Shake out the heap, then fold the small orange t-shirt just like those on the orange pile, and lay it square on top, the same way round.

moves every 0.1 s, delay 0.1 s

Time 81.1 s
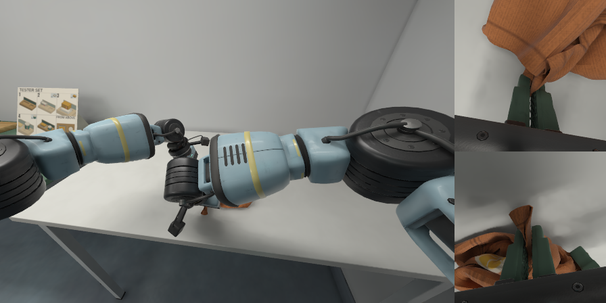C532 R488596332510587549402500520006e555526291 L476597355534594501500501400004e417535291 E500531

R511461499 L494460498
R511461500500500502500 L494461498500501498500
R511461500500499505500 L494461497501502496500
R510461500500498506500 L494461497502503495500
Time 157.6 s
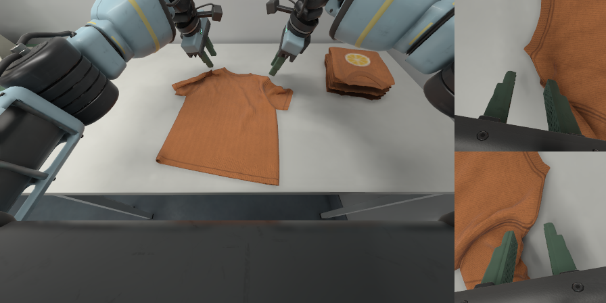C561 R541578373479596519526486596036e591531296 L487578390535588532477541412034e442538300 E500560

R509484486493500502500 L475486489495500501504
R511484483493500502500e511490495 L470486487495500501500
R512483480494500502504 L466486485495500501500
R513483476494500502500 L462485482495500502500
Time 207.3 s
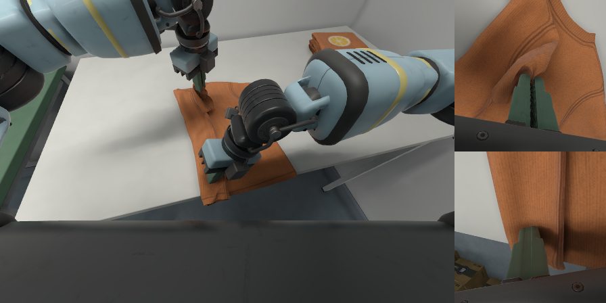C561 R492591281457589484583546532000e593534295 L480576347494599516560490579003e420528298 E500560

L474494490498514501500
L475495490498514501500
L476497490498514502500
L476498490498514502500
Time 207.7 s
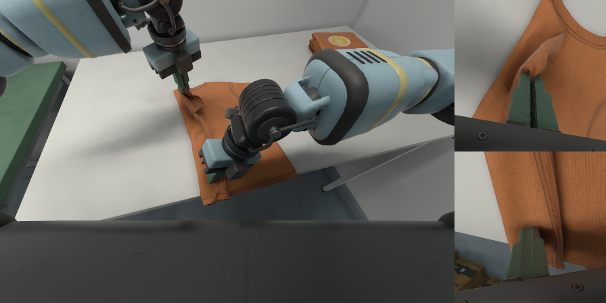C561 R492591281457589484583546532000e593534295 L470573342496599515576494565003e409528294 E500560

L475499491498513500500e475498488
L475500491499512499500
L475501491500512498500
L475501491500512497500
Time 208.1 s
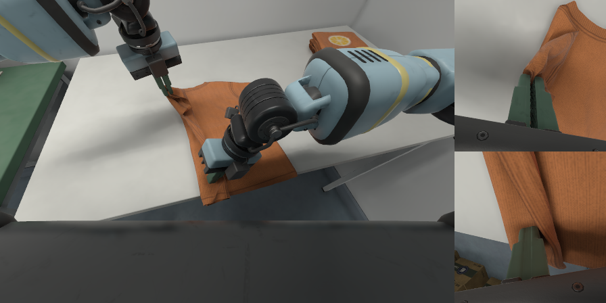C561 R492590281457589484583546532000e593533295 L459573338498599514587495549003e398527289 E500560

L474502490500512497500
L476502491500511498500
L479502492500511498500
L482502494500512498500
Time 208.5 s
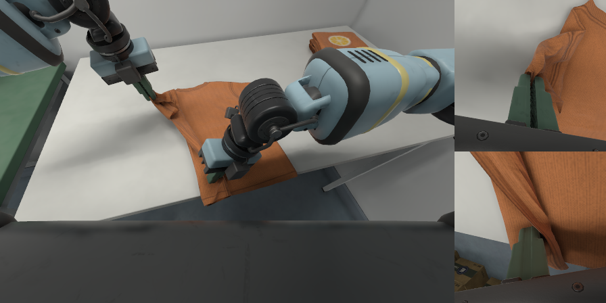C561 R492591281457589484583546532000e593533295 L448573334504599514594491533003e387530282 E500560

L487503495500512498500
L492503497500510498500
L498503500500500501500
L502504502500490505500
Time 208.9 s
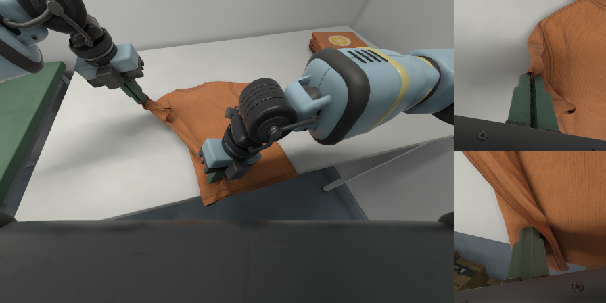C561 R492591281456589484583546532000e593533295 L443575332509599513598488519003e381532277 E500560

L507505503499486507500
L511505505499485507500
L515506506499485507500
L517506507500485507500e525493518
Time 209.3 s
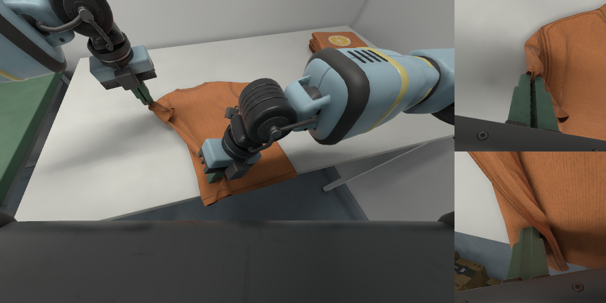C561 R492591281456589484583546532000e593533295 L447577334497599513592498539003e386531281 E500560

L518507507500486507500
L518506507499486507500
L518506506499485507500
L517506506500485506500
